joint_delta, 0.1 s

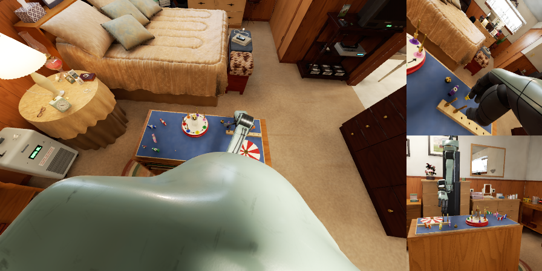R joints 4 10 97 7 -69 -21, 642 -7 904, 7 -10 -99, 97 25 4, 22, tips 19 35 149, 31 77 150, 8 77 150, -13 48 80. Torso joints 732. Base. Head 21 62. Camera 69 23 1696, 45 17 -88, 37 -93 0

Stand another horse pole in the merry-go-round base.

R499497494498512500499t500500500i500500500m500500500r500500500 B500500500 E499500
